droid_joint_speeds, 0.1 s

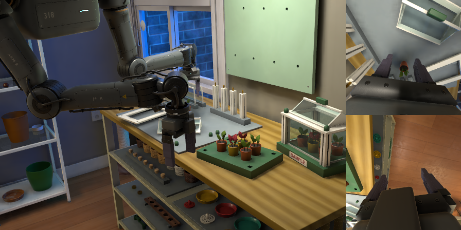R joints 16 -10 -30 79 -2 -98 34, 463 22 176, 0 0 -100, 0 -100 0, 94. L joints -2 6 80 90 25 -97 23, 65 668 143, 0 -1 -100, -79 -62 0, 58. Torso joints 654. Base. Camera 1068 -785 643, -58 75 -32, 80 59 -7

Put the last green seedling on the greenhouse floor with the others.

[0.00, 0.00, 0.00, 0.01, 0.00, 0.00, 0.00, 0.00, 0.09, 0.40, 0.57, -0.64, -0.18, 0.29, -0.33, 0.38, 0.000, 0.000, 0.000, 0.00]
